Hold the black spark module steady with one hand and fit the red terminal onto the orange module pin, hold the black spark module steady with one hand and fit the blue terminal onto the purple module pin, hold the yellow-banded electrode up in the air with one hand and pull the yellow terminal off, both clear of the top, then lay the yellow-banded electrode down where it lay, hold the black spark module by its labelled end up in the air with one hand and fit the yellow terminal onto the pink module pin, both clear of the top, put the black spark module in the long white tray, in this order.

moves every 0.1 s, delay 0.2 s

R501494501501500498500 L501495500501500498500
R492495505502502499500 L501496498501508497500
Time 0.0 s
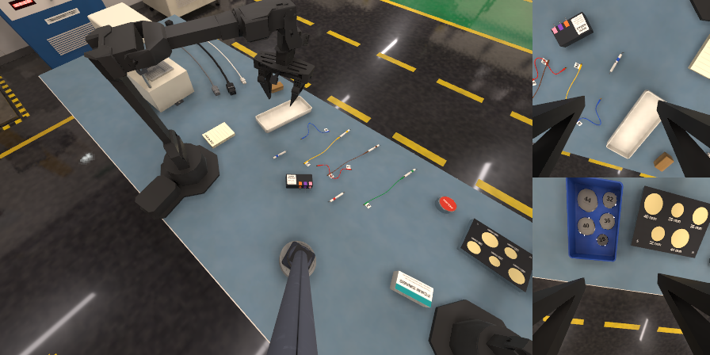C562 R702612265498600498416499555066 L509602369499600499416499555066

R478496513502504499500 L502498494502521495500
R460500523503507499500 L503503488503537494500
R446503533503508499500 L505507483503550493500
R437506539504508500500 L506511480504559494500
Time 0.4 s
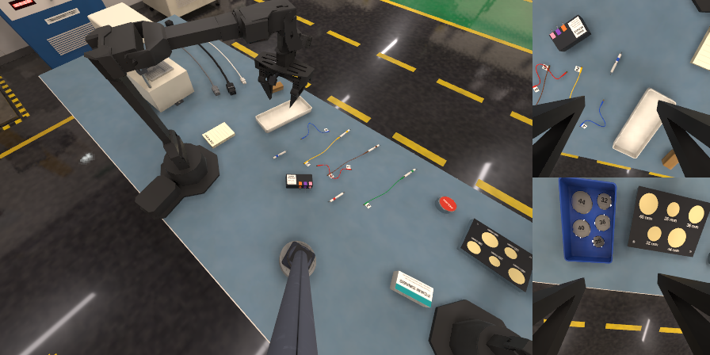C562 R699613266496600498419498558066 L510603369500600500424500565066

R433508541504509501500 L506514479505563494500
R431511542503510502500 L507515478506565494500
R430514542502510503500 L507515478507565494500
R430516542501510503500 L506515479508565494500
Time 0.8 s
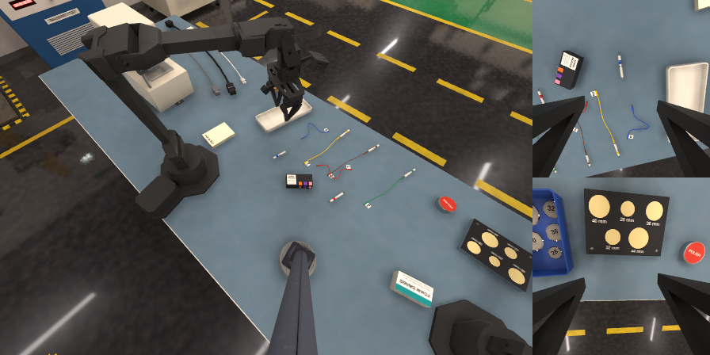C562 R680617278495600500426496567066 L512609363505600501482500598066

R429515542502510503500 L506515479509565495500
R429514544502510503500 L506515479509565495500
R429512546503510503500 L506515478510565495500
R430511546503510503500 L506519478510565496500
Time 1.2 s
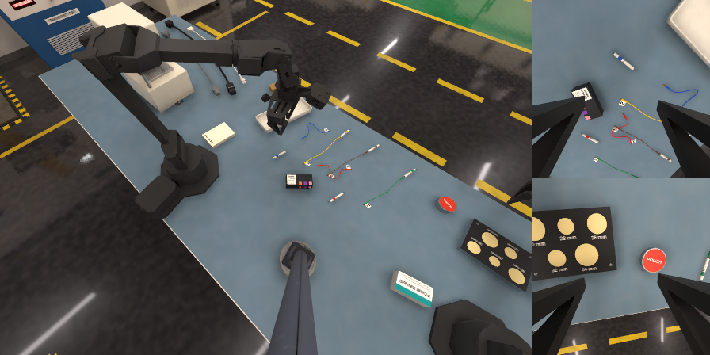C562 R660622290492600501435494576066 L513615357509600503547493588066

R431510547503510503500 L506524478510565498500
R431510547503510503500 L506526479511565499500
R429511545503510504500 L506526481512565499500
R428510545503510504500 L506525482513565499500
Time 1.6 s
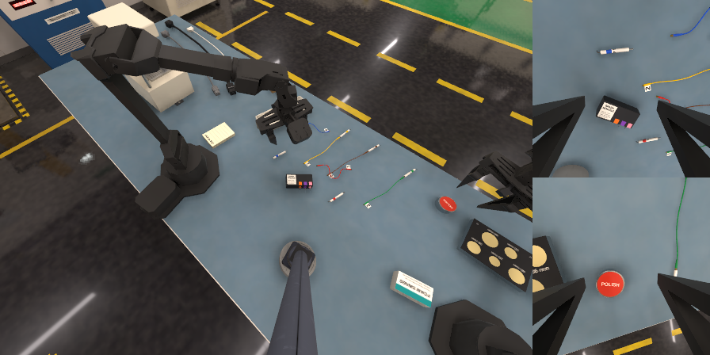C562 R638627303489599502446492584066 L515622350514599504594485530066

R428509545503510504500 L506523482513565499500
R429508546503511504500 L506523482514564499500
R429508546503511505500 L506523482514564499500
R428508546502511505500 L506523482515563499500
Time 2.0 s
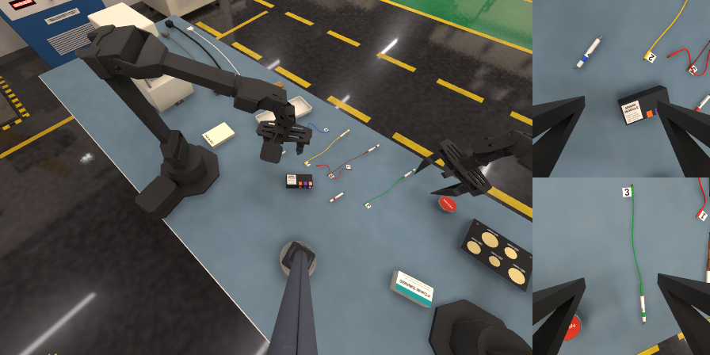C562 R613633318485599504459490591066 L517632343518598506583488446066

R428509544502510505500 L506522483515561499500
R427509543501510505500 L507521483514554499500
R426508543501510505500 L507520483512546500500
R428507543501511505500 L507519483509533499500
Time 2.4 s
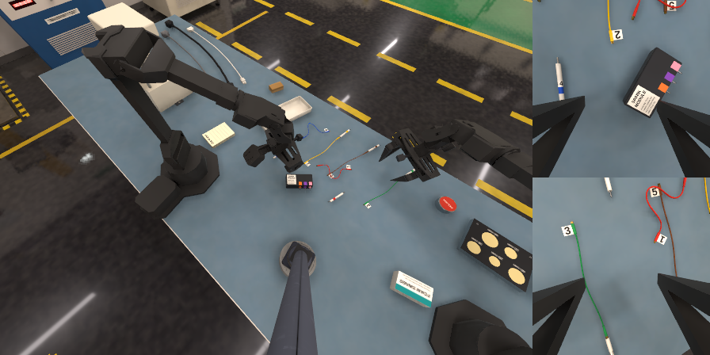C562 R594637330482598506471489595066 L518639339523597507533499406066

R430507543501511505500 L507518484
R438509538501509504500 L505514487502508499500
R448512532501507504500 L504508492
R461513524502504503500
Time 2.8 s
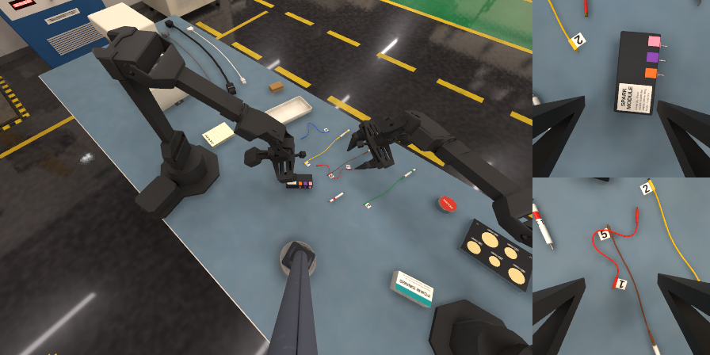C562 R569643345478597508486489598066 L520646333526596507490510401066

R473513518503502502500
R483507513
R490500508
hold
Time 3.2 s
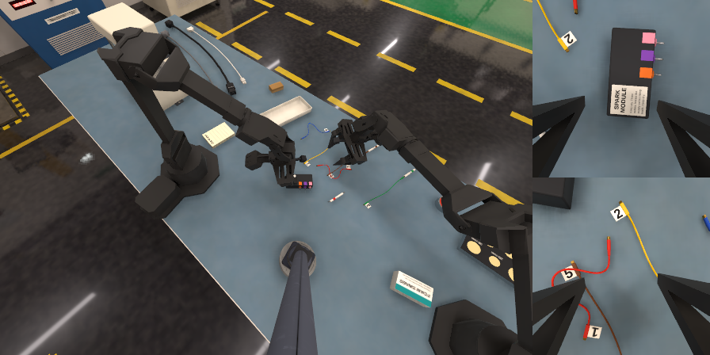C562 R557651352477597509491489599066 L520648332525596507489511401066

hold
R496491502502500501460 L502500498
R493496499501501501460 L503507496501501498500
R488500494500502500460 L504516493501502498500
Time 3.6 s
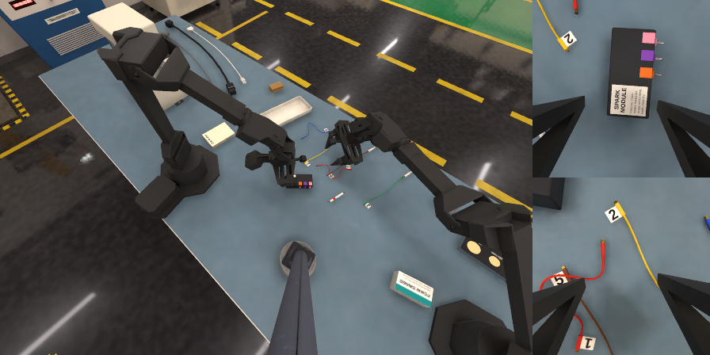C562 R556652353477597509491488599066 L520648332525596507489511401066

R483503491499502500462 L503521493
R480505488498502499500 L502521494
R480507489 L501514497
R483508491499501499500 L501507498
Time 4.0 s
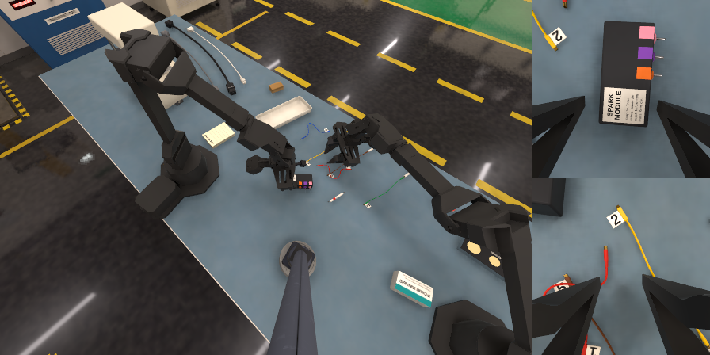C562 R554653352477597509494489599038 L521652330526596508488511401066

R488508495
R493508498
R496504501
R498500502501500501500
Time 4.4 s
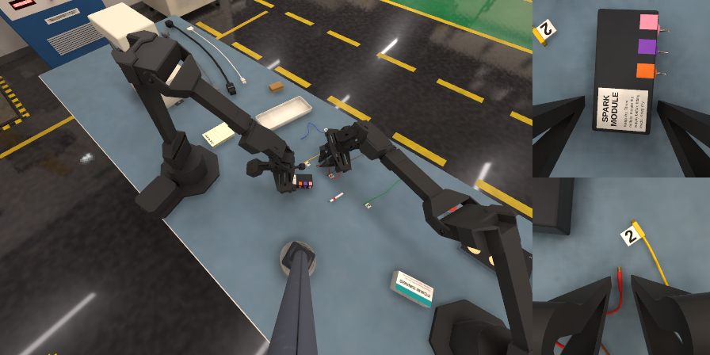C562 R549658348479598506495493600018 L521656330527596508488512401066

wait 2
R498500501501500501481 L501499499500500499460
L501499499500500499460
L501499499500501499460
L501499498500501499460
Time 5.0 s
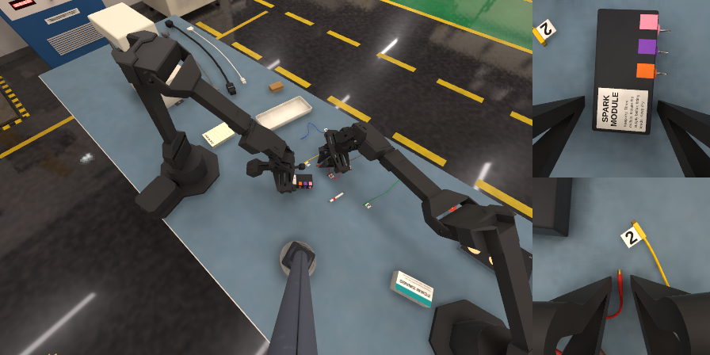C562 R548659348479597506495492600013 L521656330527596508488512401065

L501498498500501500460
L501498499500501500490
L501498499500501500490
L501498499500500500490
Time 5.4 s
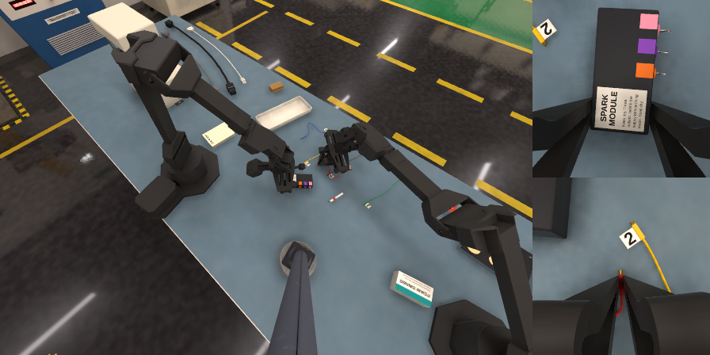C562 R548659348478597507495492600003 L521656330527596508488512401044

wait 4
R498475503503500501500 L503495499500500498500
R497453504504503503500 L505492499500500497500
R499441498501513508500
R500435491497524514500 L505489499
R503444483491537519500 L506476498499500496500
R508462477484546521500 L510463499499497496500
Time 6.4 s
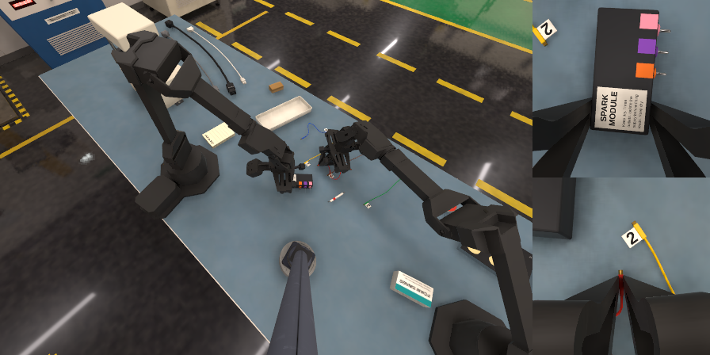C562 R548656347478597506499494600003 L521656330527596508488512401043

R510473475479549521500 L521459503499483496500
R509477474477547520500 L533465508499466497500
R507478476478542518500 L541480511500454497500
R504480479480536516500 L542497512501454497500
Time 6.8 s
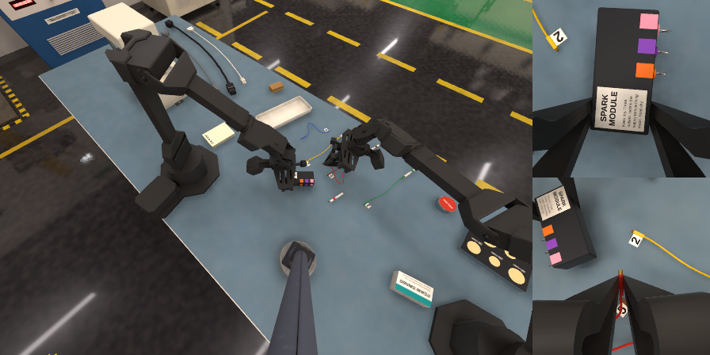C562 R549648341464593503538511592003 L521652330527596509490512401043

R499485483483529513500 L531513509501467497500
R495492487487522510500 L518524505501483498500
R491498494493513507500 L509524502
R488500499 L507519501
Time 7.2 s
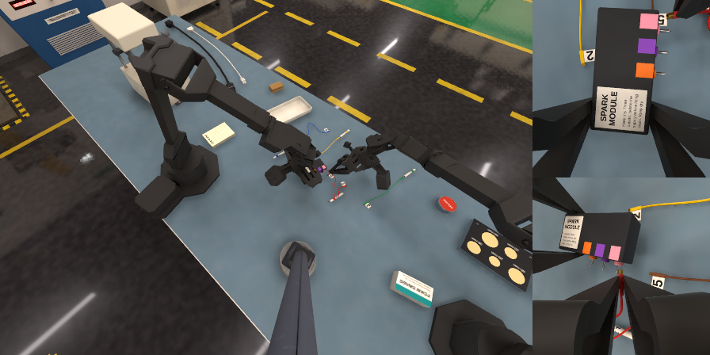C562 R552648332450586498570542558003 L532648333521596520538511408043

R489497502501502503500 L505510501
hold
L501503501
hold
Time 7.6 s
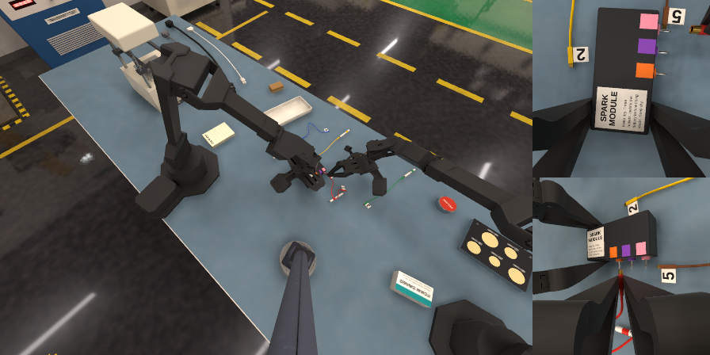C562 R550650330444583498574552542003 L535656334520595523546511412043

R497494503
R497495502501501501500
R496500499500501501500
R494505495499502500500
R493510492498501499500
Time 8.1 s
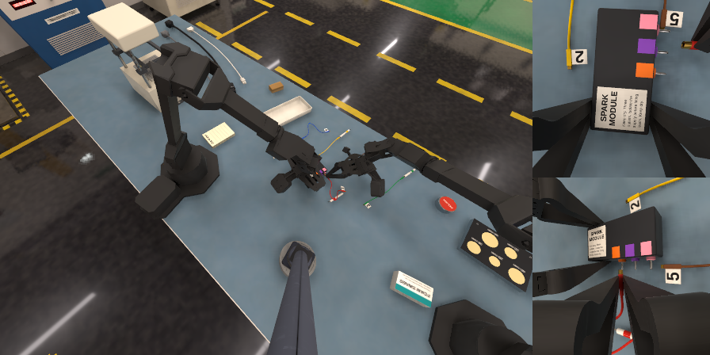C562 R550651329444583497574552542003 L535656334521595523546511412043

R491512491498501499500
R492510492498501500500
R494507494499501500500
R496503497
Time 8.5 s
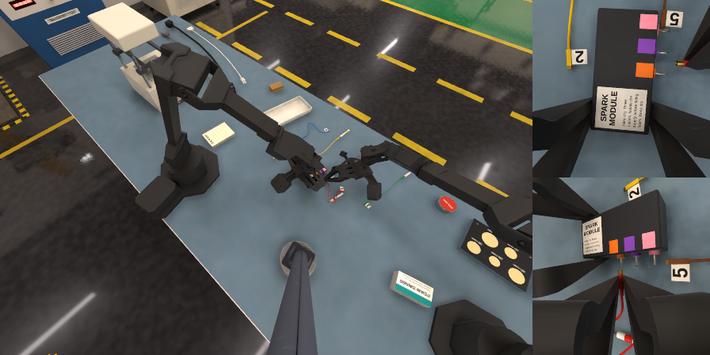C562 R548654327445583496575552540003 L535656334521595523546511412043

hold
hold
hold
R496494502501500501500
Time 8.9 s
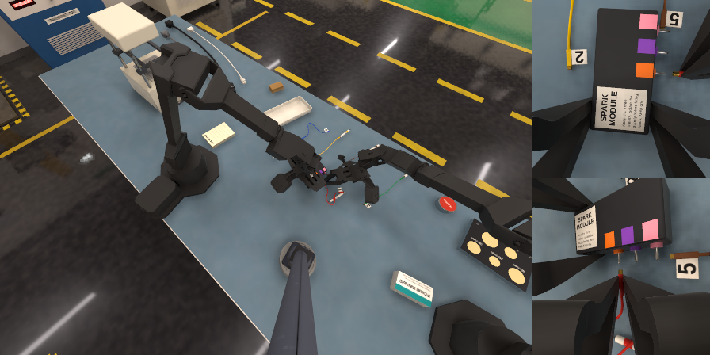C562 R548657326445584495576552539003 L535656334521595523546511412043

R495492504502499502500
R494492505
R494491506
R494491506
R494491506
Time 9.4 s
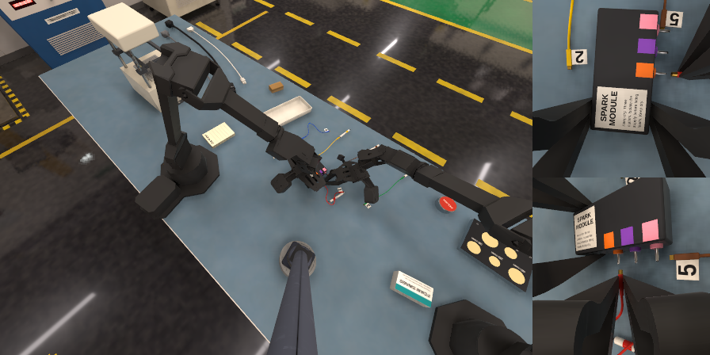C562 R547657326445584495576552540003 L535656334521595523546511412043

R494492505501500501500
R495492504
hold
hold
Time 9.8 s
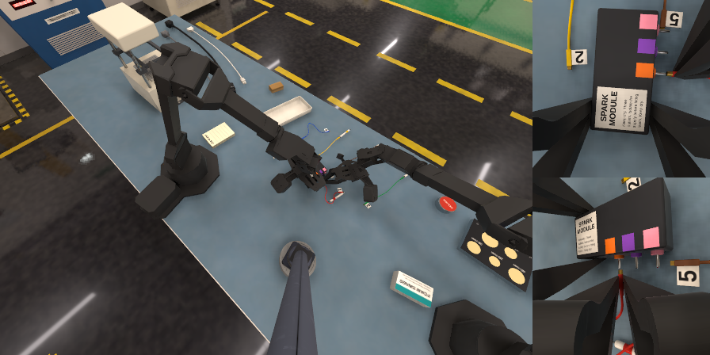C562 R547657327445583495575552540003 L535656334521595523546511412043

R496491505 L500503496500501500500
R495489507502500502500 L501502490500503500500
R494487510503501502500 L502501482499506499500
R492485513503502503500 L503500474499509498500
R492482516504502505500 L504499466498512498500
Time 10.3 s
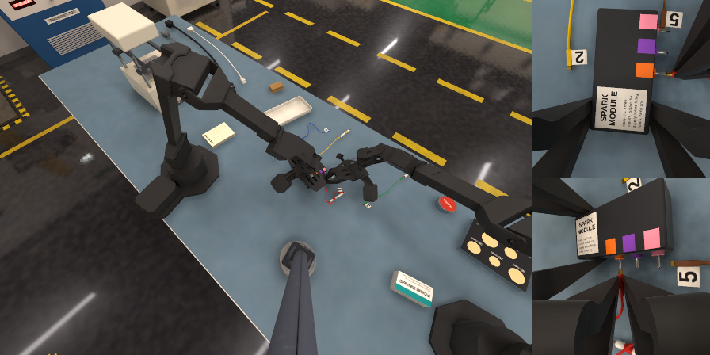C562 R547657327445584494576552540003 L535656334521595523546511412043

R491480518504502507500 L503498459498514498500
R491480518502502510500 L503497456498515498500
R491478518500503512500 L504496454498516497500
R491472518505503508500
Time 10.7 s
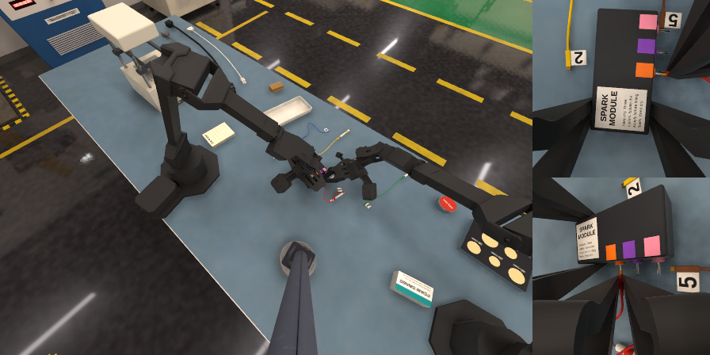C562 R546657328445583494575553539003 L536656334521595523546511412043

R492467518510504502500 L503497458498515498500
R493469515511503499500 L502499471499510499500
R494473511509502498500 L500501485499505500500
R495477506507501500500 L498503497500500501500
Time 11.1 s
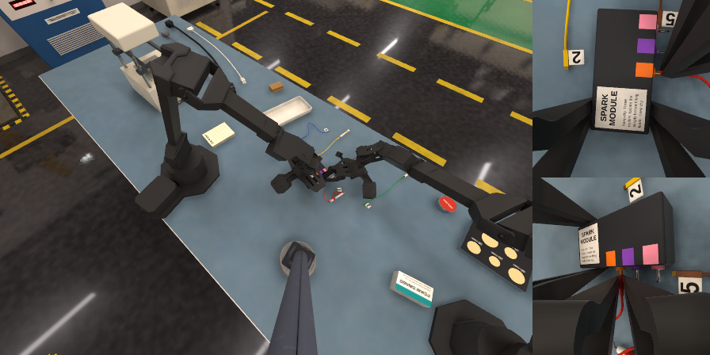C562 R546657328442581491573557538003 L536656334522595523545511412043

R495480503505500501500 L497504506500497501500
R495481504 L498504504500498501500
R494481505 L499503499500500501500
L499503498
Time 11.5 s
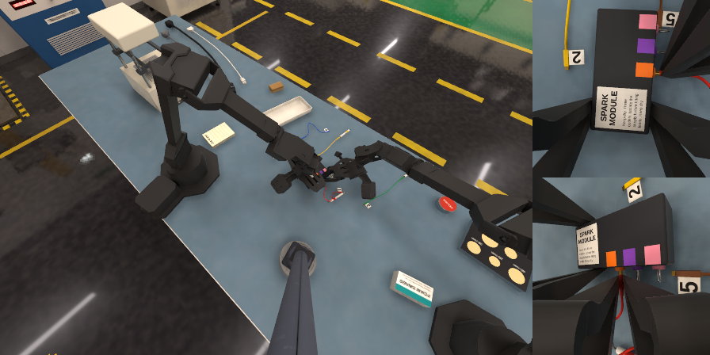C562 R546657328445583494575553539003 L536656333522595523546511412043

hold
hold
R494481505504500502510
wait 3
R495481506
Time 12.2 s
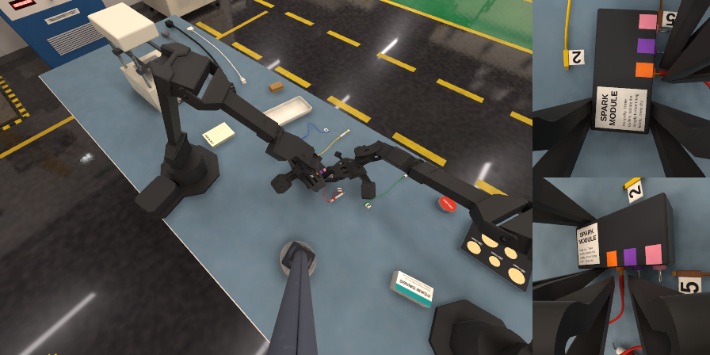C562 R545657328445583494575553539013 L536656333522595523546511412043

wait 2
R504471505504500502540 L502496498500500499500
R514462502504499501540 L505490497500500497500
R532455494510491497540 L506489497
R548455485518482494535 L506486497
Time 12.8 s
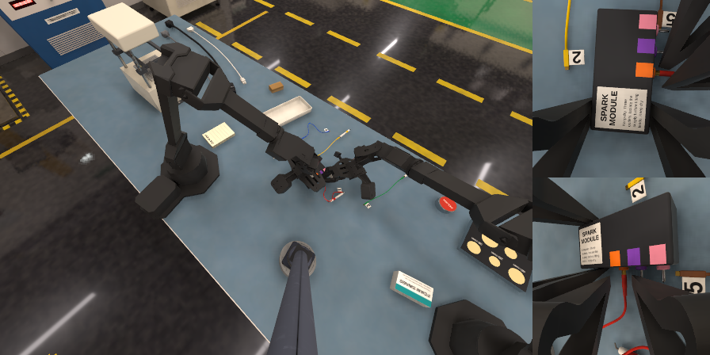C562 R545657328445583493575553540020 L536656333522595523546511412043

R556461472524471489500 L508471497499500496500
R557468461527465486500 L510456497498496495500
R555474456526462485500 L512454496493478495500
R553477456524462485500 L513463494488458496500
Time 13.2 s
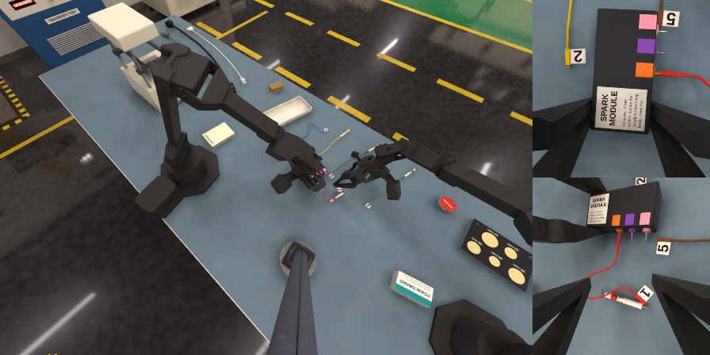C562 R560648321454589496567538564060 L535655333521595523546512412043

R549480462520466486500 L514476492486441497500
R544482469517471487500 L515487492486433499500
R535485477513477489500 L515493492488431500500
R527487483510482492500 L516494491490430501500
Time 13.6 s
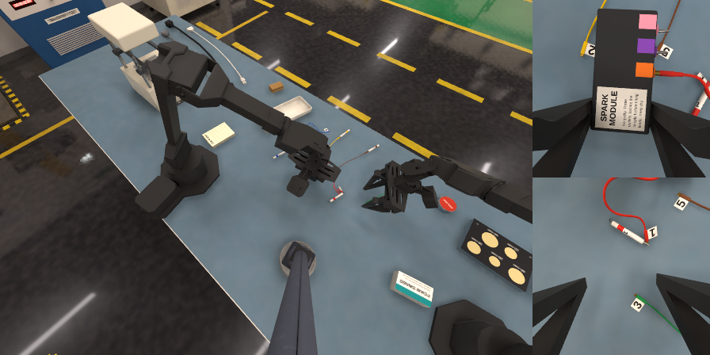C562 R576644307470596501536511593064 L538646331513597520582501442043

R517489490507489495500 L517494492493430502500
L516493493496429503500
L516493493500430504500
L515493493502430506500
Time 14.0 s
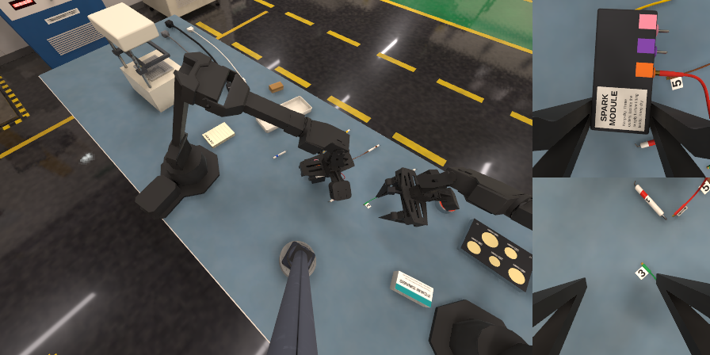C562 R584643301479598503518501598064 L542646329496599514598501521043

L515494493505433507500
L513497493506438507500
L510510495506454505500
L506523497503472503500
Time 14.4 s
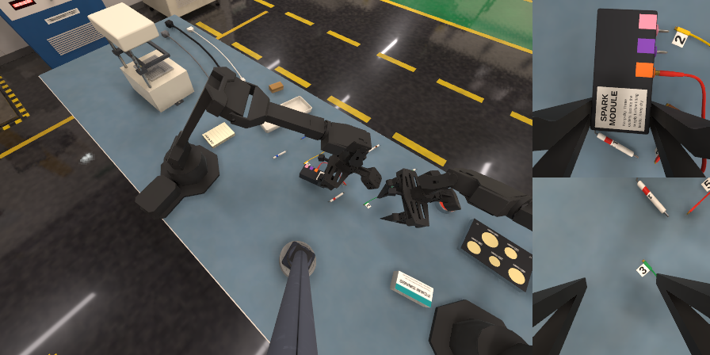C562 R585643300480598503517500598064 L546646326479597508552504585043

L504526498501488501500
L504521499
L503512500
hold
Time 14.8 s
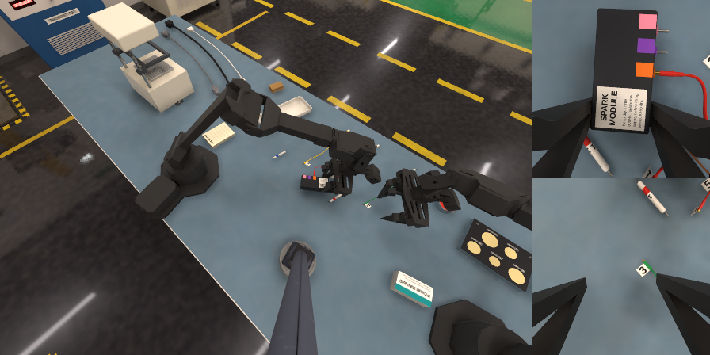C562 R585643300480598503517500598064 L547654325472596505522502598043

hold
hold
hold
L501498500500499499512
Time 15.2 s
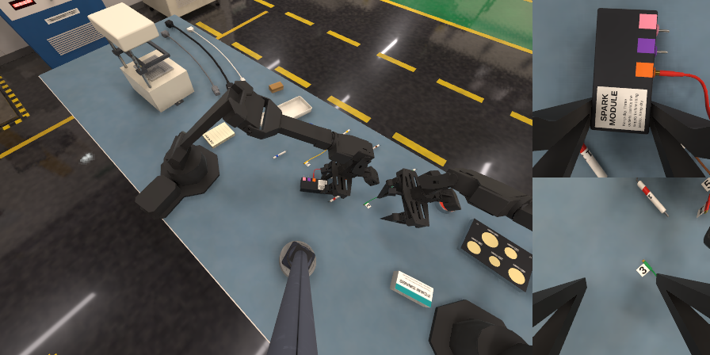C562 R585643300480598503517500598064 L547656325472596504522502598043

hold
hold
hold
L502497500
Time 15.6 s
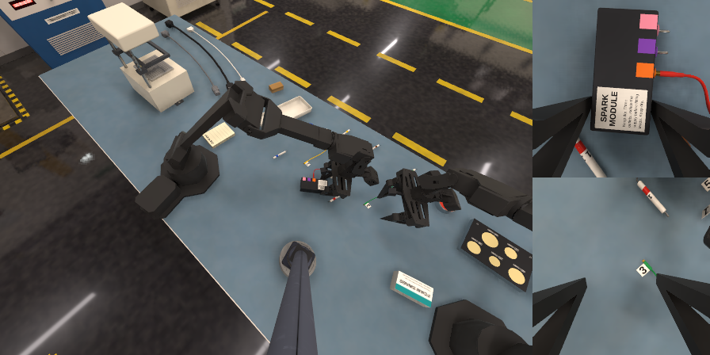C562 R585643300480598503517500598064 L547656325472596504521502598055

hold
hold
hold
hold
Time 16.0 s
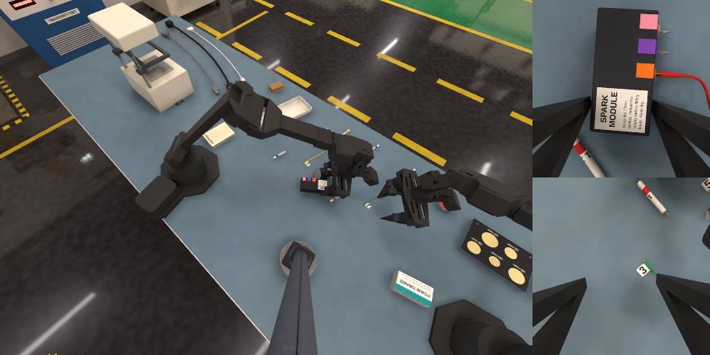C562 R585643300480598503517500598064 L547657325471596504521502598055

hold
hold
hold
hold
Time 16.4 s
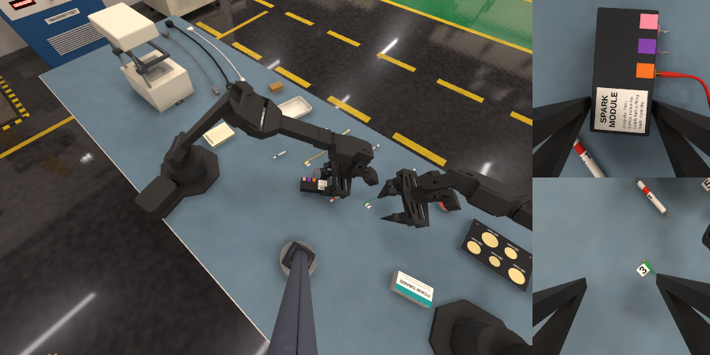C562 R585643300480598503517500598064 L547657325471596504521502598055

hold
hold
hold
hold
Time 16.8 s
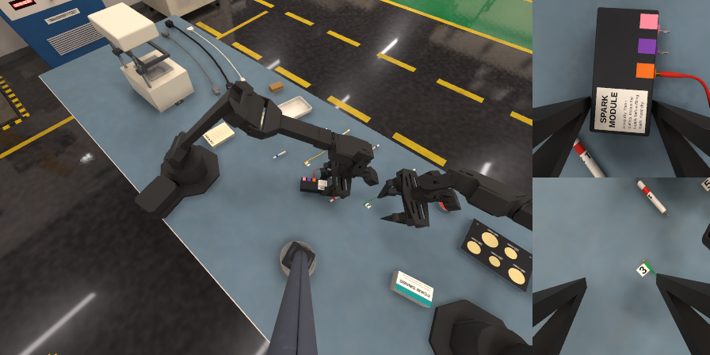C562 R585643300480598503517500598064 L547657325471596504521502598055

hold
hold
hold
hold
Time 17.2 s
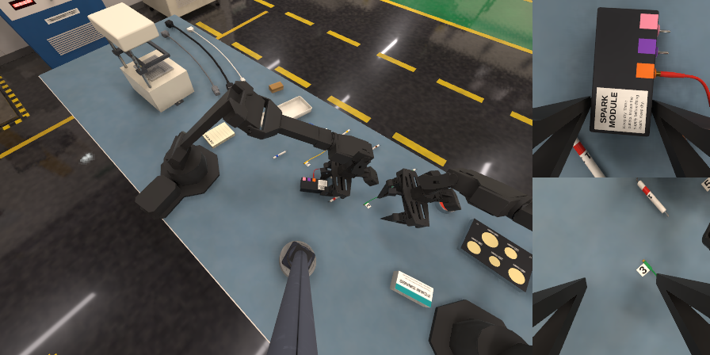C562 R585643300480598503517500598064 L547657325471596504521502598055

R499491503 L507474500500499496500
R497493503502500501500 L511454503500498494500
R486495510 L509447521500491493500
R472496519501500501500 L505449544501483492500
